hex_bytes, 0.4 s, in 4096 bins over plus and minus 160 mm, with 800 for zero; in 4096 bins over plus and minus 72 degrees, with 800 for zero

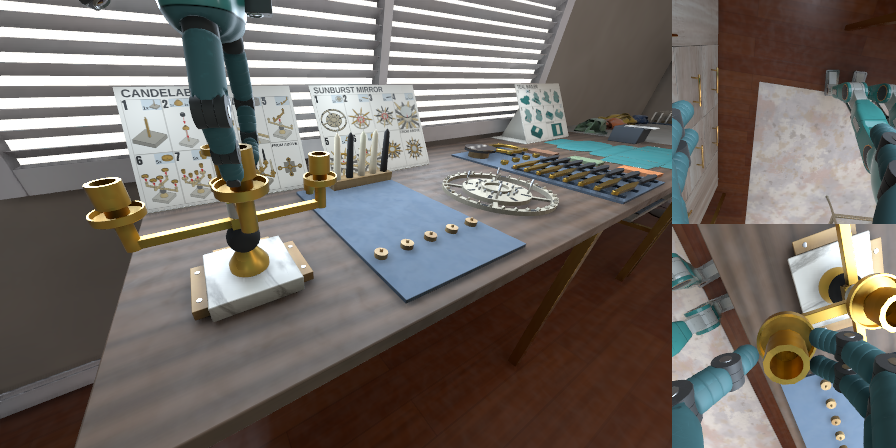R -92 60 225, 0 100 0, -23 0 97, 38, tips 0 -28 146, 12 27 147, -12 27 147. L -452 -119 -257, 0 100 0, 83 0 56, 126, tips 0 75 145, 12 -74 147, -12 -74 147. Base. Head -34 30. Camera 277, 0 50 87, 100 0 0

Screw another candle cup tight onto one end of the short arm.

7F18048017FD8012BFB2D800800800800800800800800800800800800800800800000800800800800800800800800800800800800800800
